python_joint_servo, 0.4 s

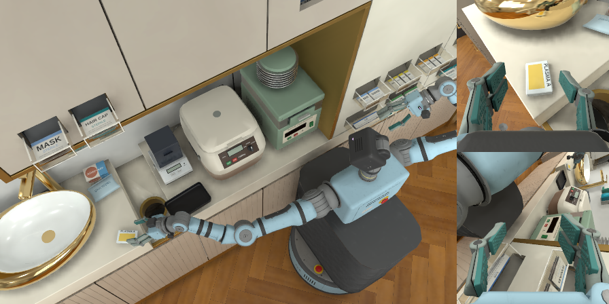R joints 53 126 124 4 77 -109, 142 -177 1044, 19 80 -57, 49 43 76, 77. L joints 34 81 45 43 -47 7, 329 865 847, 44 77 -47, 81 -56 -16, 78. Torso joints 49. Camera -365 711 2390, 46 -19 -87, -49 -87 -7
right.servo_j([0.928, 2.197, 2.157, 0.072, 1.337, -1.900])
right.gripper.move(0.077)
left.servo_j([0.596, 1.415, 0.785, 0.757, -0.825, 0.119])
left.gripper.move(0.078)
torso.move(0.049)

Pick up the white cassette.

right.servo_j([0.929, 2.194, 2.160, 0.070, 1.335, -1.897])
left.servo_j([0.395, 1.445, 0.802, 0.800, -0.672, 0.261])
